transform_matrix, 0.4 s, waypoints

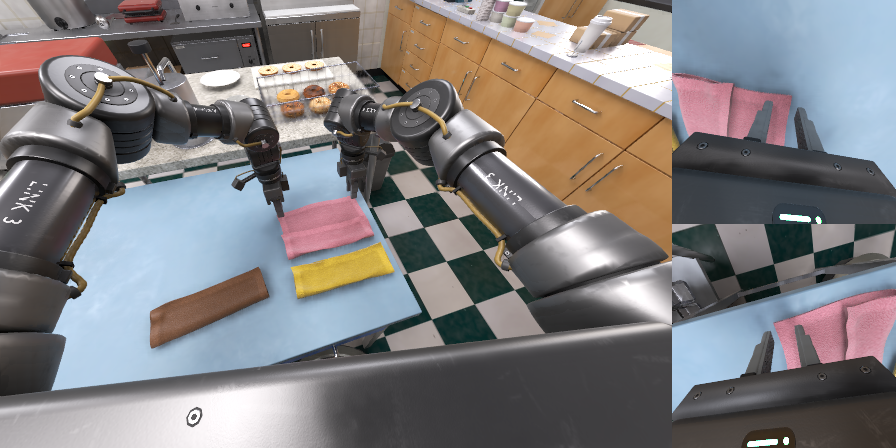R 643 -112 876, -11 -2 -99, -98 -19 11, 30. L 588 125 876, -11 -2 -99, 98 19 -11, 32. Base. Head -6 54. Camera 123 -7 1422, 58 -6 -81, -10 -100 0
right matrix: 0.191 -0.976 -0.107 0.643 -0.982 -0.190 -0.016 -0.112 -0.005 0.108 -0.994 0.876; gripper: 0.030
left matrix: -0.192 0.975 -0.109 0.588 0.981 0.191 -0.019 0.125 0.002 -0.110 -0.994 0.876; gripper: 0.032
base: 0.000 0.000 0.000
head: -0.099 0.948

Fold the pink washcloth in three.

right matrix: 0.185 -0.977 -0.104 0.644 -0.983 -0.184 -0.024 -0.108 0.004 0.106 -0.994 0.855
left matrix: -0.193 0.976 -0.100 0.587 0.981 0.192 -0.021 0.127 -0.001 -0.102 -0.995 0.855
head: -0.100 0.947
